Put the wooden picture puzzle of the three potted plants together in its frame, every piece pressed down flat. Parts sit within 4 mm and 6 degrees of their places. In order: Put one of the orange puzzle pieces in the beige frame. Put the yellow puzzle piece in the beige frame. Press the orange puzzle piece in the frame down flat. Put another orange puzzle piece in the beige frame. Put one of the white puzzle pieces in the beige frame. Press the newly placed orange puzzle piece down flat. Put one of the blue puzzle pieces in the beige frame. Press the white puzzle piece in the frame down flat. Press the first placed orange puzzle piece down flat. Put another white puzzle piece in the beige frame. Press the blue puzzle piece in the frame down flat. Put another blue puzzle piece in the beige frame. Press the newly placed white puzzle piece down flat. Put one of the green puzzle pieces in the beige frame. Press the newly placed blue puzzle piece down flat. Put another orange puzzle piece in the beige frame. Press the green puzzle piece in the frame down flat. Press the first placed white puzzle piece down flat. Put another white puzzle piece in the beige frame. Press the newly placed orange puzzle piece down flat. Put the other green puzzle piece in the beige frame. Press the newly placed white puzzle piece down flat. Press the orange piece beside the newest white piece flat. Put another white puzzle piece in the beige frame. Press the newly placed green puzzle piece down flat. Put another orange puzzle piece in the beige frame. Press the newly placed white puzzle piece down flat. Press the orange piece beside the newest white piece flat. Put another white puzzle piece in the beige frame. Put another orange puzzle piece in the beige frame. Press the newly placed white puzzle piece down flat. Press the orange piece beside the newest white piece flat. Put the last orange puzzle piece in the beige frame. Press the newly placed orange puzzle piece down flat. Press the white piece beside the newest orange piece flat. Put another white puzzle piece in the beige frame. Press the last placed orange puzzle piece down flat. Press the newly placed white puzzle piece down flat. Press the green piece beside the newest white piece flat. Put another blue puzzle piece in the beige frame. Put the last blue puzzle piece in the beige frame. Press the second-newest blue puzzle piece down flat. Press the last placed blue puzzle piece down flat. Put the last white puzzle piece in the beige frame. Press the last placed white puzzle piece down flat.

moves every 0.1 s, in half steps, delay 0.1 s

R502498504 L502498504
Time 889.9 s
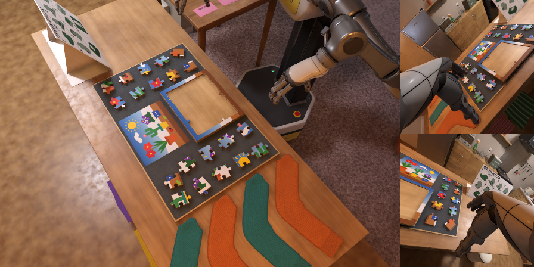C561 R492700511500600500404500471104t509490633i525612635m507613635r489613631e493650603 L571692399500600500596500529104t509510633i525388635m507387635r489387631e667692411

R502494504 L502494504
R502482504e499486498 L502482504e499482498
R501466502e499468498 L501464502e499466498
R502450504e501456497 L502448504e497452499
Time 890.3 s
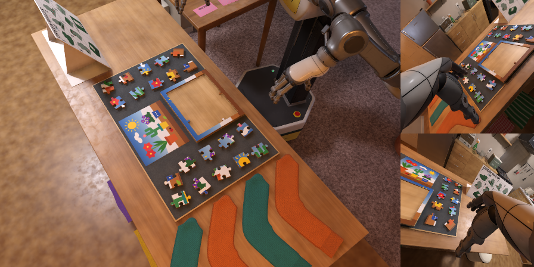C561 R492698511500600500404500471104t509490633i525612635m507613635r489613631e493649603 L571690399500600500596500529104t509510633i525388635m507387635r489387631e667691411

R502444504e501454497 L502444504e496450497
R502448504e501456497 L502448504e496452497
R501456502e501458497 L501454502e497456499
R501460502e499462498 L502458504e500458500
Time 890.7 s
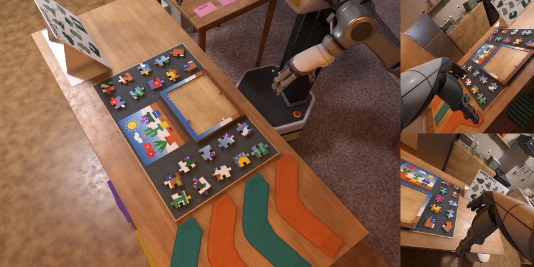C561 R492687511500600500404500471104t509490633i525612635m507613635r489613631e493639603 L571680399500600500596500529104t509510633i525388635m507387635r489387631e667681410

R502458504e499460498 L502456504e500458500
R502456504e499458498 L502454504e500456500
R502456504e499458498 L502454504e500456500
R502460504e498462496 L502460504e501458502
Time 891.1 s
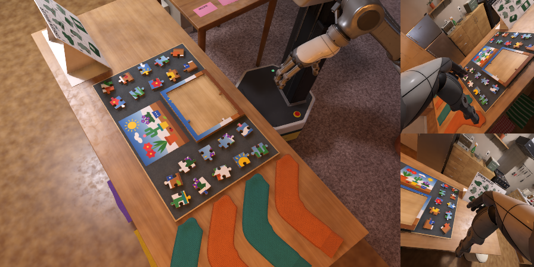C561 R492679511500600500404500471104t509490633i525612635m507613635r489613631e493630603 L571671399500600500596500529104t509510633i525388635m507387635r489387631e667673410

R502472504e498470496 L502472504e504466503
hold
hold
hold
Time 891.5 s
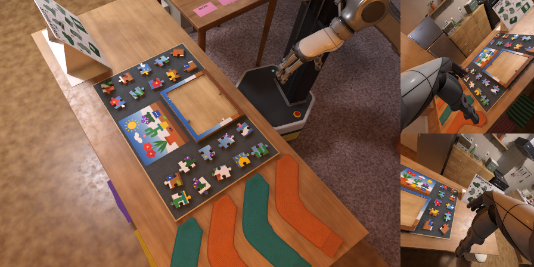C561 R492675511500600500404500471104t509490633i525612635m507613635r489613631e493624603 L571667399500600500596500529104t509510633i525388635m507387635r489387631e667666411

hold
hold
L504496503 B501501501
B506506505
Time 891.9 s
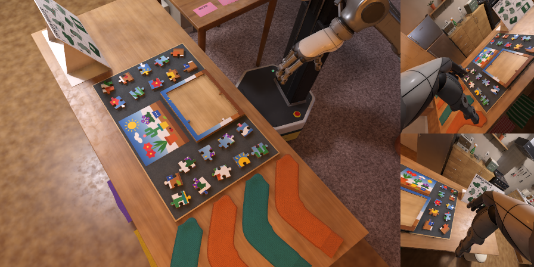C561 R492675511500600500404500471104t509490633i525612635m507613635r489613631e493624603 L571667399500600500596500529104t509510633i525388635m507387635r489387631e667666411

B515513513
R500500496 B525522521
B534531529
L496504493 B541538535
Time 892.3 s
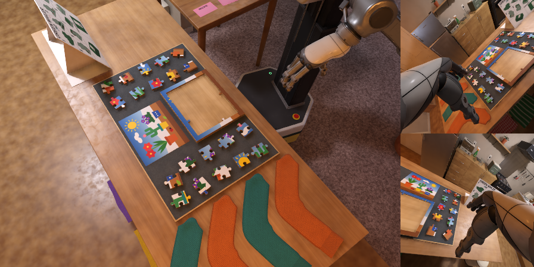C561 R490674498500600500406500467104t509490633i525612635m507613635r489613631e488624592 L573666389500600500594500533104t509510633i525388635m507387635r489387631e668666406

B546542540
B548545542
B549546543
B548545542
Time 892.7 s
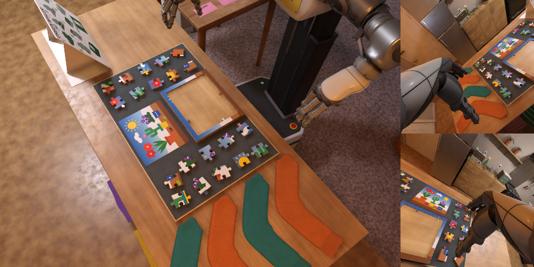C561 R485675459500600500410500457104t509490633i525612635m507613635r489613631e473624556 L579667361500600500590500543104t509510633i525388635m507387635r489387631e672666390

B545542539
B540537534
B533530529
B524522522
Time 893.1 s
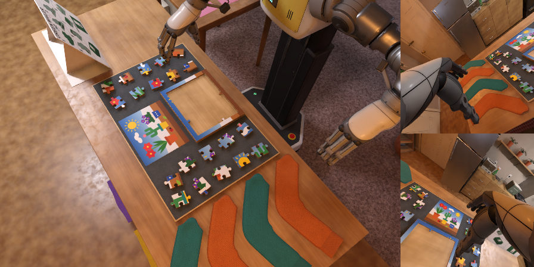C561 R484675424500600501415500447104t509490633i525612635m507613635r489613631e462624517 L589667336500600501585500553104t509510633i525388635m507387635r489387631e679666375

B515514513
hold
hold
hold
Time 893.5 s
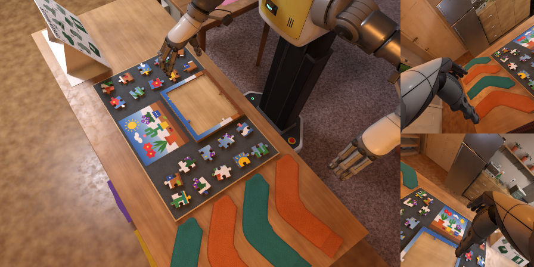C561 R485674414500600500417500445104t509490633i525612635m507613635r489613631e459624503 L593667329500600500583500555104t509510633i525388635m507387635r489387631e682666369

hold
hold
hold
hold
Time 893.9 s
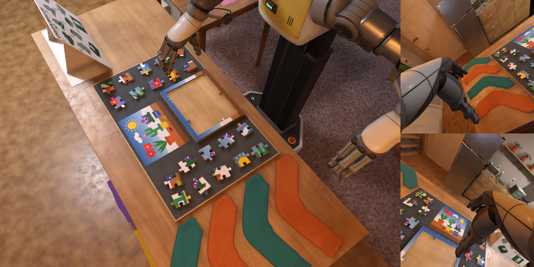C561 R485675414500600500417500445104t509490633i525612635m507613635r489613631e459624502 L593667329500600500583500555104t509510633i525388635m507387635r489387631e682666369

hold
hold
hold
hold
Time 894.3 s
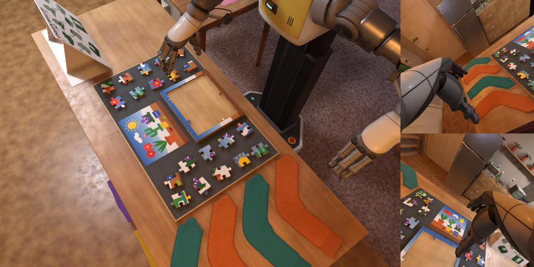C561 R485674414500600500417500445104t509490633i525612635m507613635r489613631e459624502 L593667330500600500583500555104t509510633i525388635m507387635r489387631e682666369

Ri499500500m500496500
Ri497500500m499475496r499483501
Ri494500500m499446477r499454491
Ri493500499m500445459r500435460
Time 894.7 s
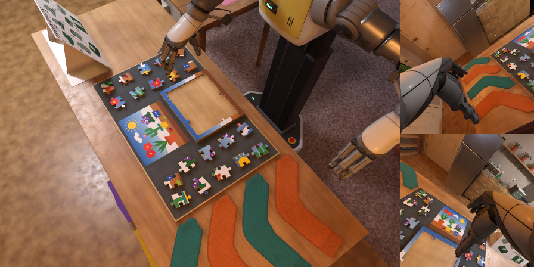C561 R485675414500600500417500445097t509490633i523612635m506593633r488600632e459624502 L593667329500600500583500555104t509510633i525388635m507387635r489387631e681666369

Rm501468456r501454444
Rm501489474r502482455
Rm501497490
Rm500499494
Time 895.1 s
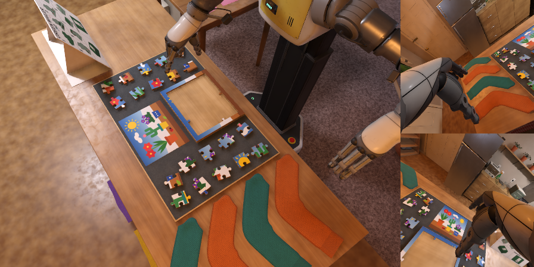C561 R485674414500600500417500445074t509490633i517612634m506548586r489543574e459624502 L593667330500600500583500555104t509510633i525388635m507387635r489387631e681666369

Rr500501498
R501502506t501504501i500492502
R498512514t501507501i500489502
R496528527500502500500t502510501i500488501
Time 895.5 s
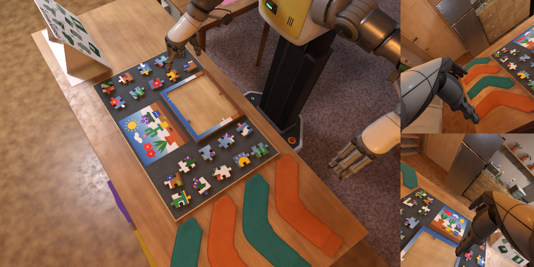C561 R485675414500600500417500445068t509493634i517607635m506547581r489544571e459624502 L593667330500600500583500555104t509510633i525388635m507387635r489387631e681666369

R491550545500504500500t502510500i500489500
R490570561500504500500t502509500i500490496
R487586572500504500500t502509497i500490493
R488594578500506500500t502509494i499491490
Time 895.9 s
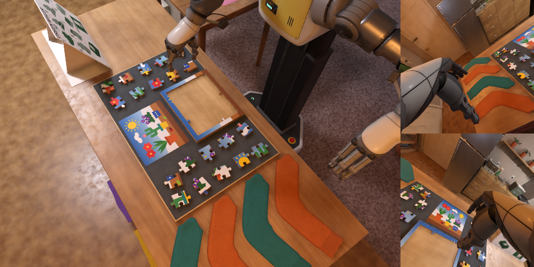C561 R483687424500600500415500447047t511505634i517591633m506547581r489544571e456629508 L593667330500600500583500555104t509510633i525388635m507387635r489387631e681666369

R487596581500506500500t502509491i499496495
R487596581500506500500t501505494i500497495
R486596579500506500500t501504495
R486596579t501503497
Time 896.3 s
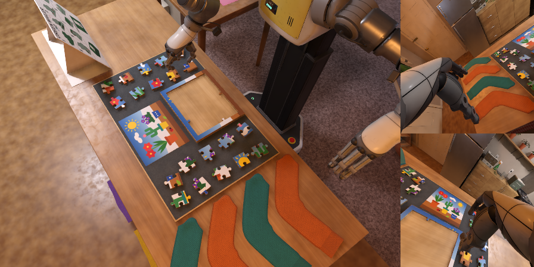C561 R480706439500600499413500450033t514516625i516583624m506547581r489544571e452639520 L593667330500600500583500555104t509510633i525388635m507387635r489387631e682666369

R487598581500504500500t500502501i500497500m500500499
R487598581500506500500t500508501i501491498m500500497r500500497
R486596579501506502500t500501498i500501500m501500500r500499500
R485594577501506502500m500500501
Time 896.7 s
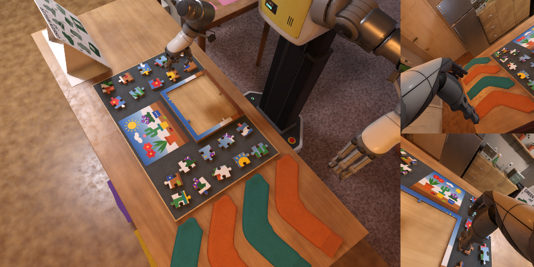C561 R477727455500600499412500453024t515522625i517577622m507547579r489544570e450651534 L593667330500600500583500555104t509510633i525388635m507387635r489387631e682666369

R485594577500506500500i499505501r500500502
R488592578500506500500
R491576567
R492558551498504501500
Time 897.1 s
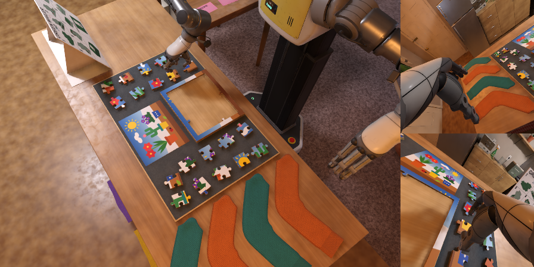C561 R474746470500600500410500456030t515519622i516583623m507547580r489543572e452661547 L593667330500600500583500555104t509510633i525388635m507387635r489387631e682666369

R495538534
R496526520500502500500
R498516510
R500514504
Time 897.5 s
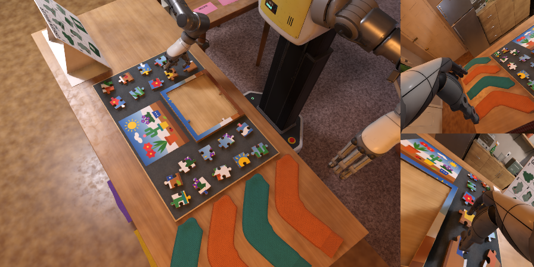C561 R473754476500600500409499458030t515519622i516583623m506547580r489543572e453666553 L593667330500600500583500555104t509510633i525388635m507387635r489387631e682666369

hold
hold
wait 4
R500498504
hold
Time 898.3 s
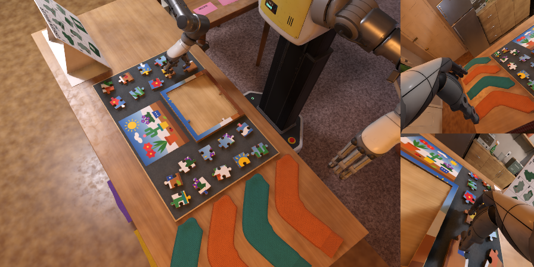C561 R473755476499600500409499458030t515519622i516583623m506547580r489543572e453667553 L593667330500600500583500555104t509510633i525388635m507387635r489387631e681666369

hold
R501496502
R501490502
R495480507
